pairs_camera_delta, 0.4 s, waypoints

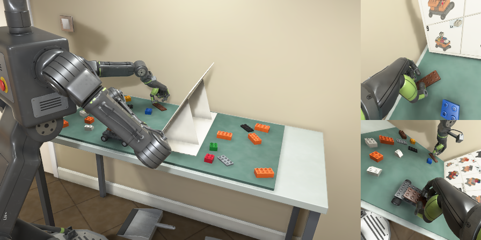R -255 43 1279, -16 86 49, 36 -41 84, 7, tips 18 31 107, 18 63 107, 6 44 65, -10 42 57, -22 41 52. L -108 -90 1615, -4 89 45, -82 23 -53, 11, tips 17 -29 106, 17 -66 108, 6 -43 74, -10 -41 66, -21 -39 59. Base. Camera 693, 4 -89 -45

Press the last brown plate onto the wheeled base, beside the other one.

R: position x=-4 y=+3 z=+6 rotation rx=+0.1 ry=+0.0 rz=+0.0 grip=-7 thumb thumb_x=+1 thumb_y=+3 thumb_z=-2 index index_x=+1 index_y=-4 index_z=-2 middle middle_x=+0 middle_y=+0 middle_z=+0 ring ring_x=+0 ring_y=+0 ring_z=+0 little little_x=+0 little_y=+0 little_z=+0 | L: position x=+0 y=+0 z=+0 rotation rx=-0.1 ry=-0.3 rz=-0.4 grip=+1 thumb thumb_x=+0 thumb_y=+0 thumb_z=-1 index index_x=+0 index_y=+0 index_z=-1 middle middle_x=+0 middle_y=+0 middle_z=+0 ring ring_x=+0 ring_y=+1 ring_z=+0 little little_x=+1 little_y=+0 little_z=+0 | base forward=+0 left=+0 turn_left=+0.0
